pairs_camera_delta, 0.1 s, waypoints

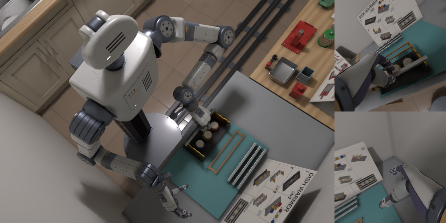R 83 376 1153, 77 17 62, 5 95 -32, 96, tips 15 -11 123, 23 104 125, 7 105 125, -10 40 66, -22 39 60. L 165 72 1348, 11 41 90, -78 -53 34, 14, tips 15 -32 124, 24 -61 125, 6 -61 125, -10 -40 58, -21 -40 53. Base. Camera 1421, -9 -34 -94

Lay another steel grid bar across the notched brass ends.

R: position x=+0 y=+1 z=-1 rotation rx=-0.2 ry=+0.0 rz=-0.4 thumb thumb_x=+0 thumb_y=-1 thumb_z=+0 index index_x=+0 index_y=+0 index_z=+0 middle middle_x=+0 middle_y=+0 middle_z=+0 ring ring_x=+0 ring_y=+0 ring_z=+0 little little_x=+0 little_y=+0 little_z=+0 | L: position x=+87 y=+53 z=-59 rotation rx=-3.0 ry=+3.8 rz=-0.6 grip=-1 thumb thumb_x=+0 thumb_y=+0 thumb_z=+0 index index_x=+0 index_y=-1 index_z=+0 middle middle_x=+0 middle_y=-1 middle_z=-1 ring ring_x=+0 ring_y=+0 ring_z=+7 little little_x=+0 little_y=+1 little_z=+6 | base forward=+0 left=+1 turn_left=+0.0
